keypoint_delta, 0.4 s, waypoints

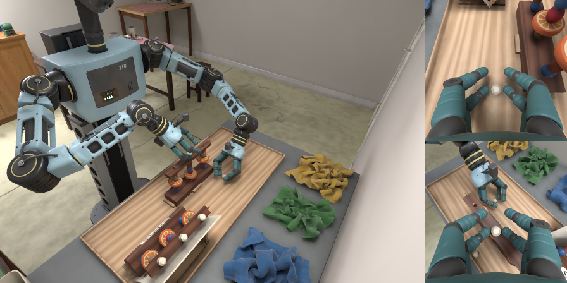R -57 554 640, 64 75 15, 23 0 -97, 27, tips 19 -21 131, 19 22 131, -19 18 130, -19 -18 130. L 58 703 664, -39 75 -53, -81 0 59, 25, tips 19 21 132, 19 -21 131, -19 -20 131, -19 21 131. Base. Camera 736, 2 63 78, 100 -2 0

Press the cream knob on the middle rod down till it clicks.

R500491500501501495499501504t500500500i500500500m500503502r500498501 L500500500504500497496500503t500500499i500500501m500500500r500500501 B500500500
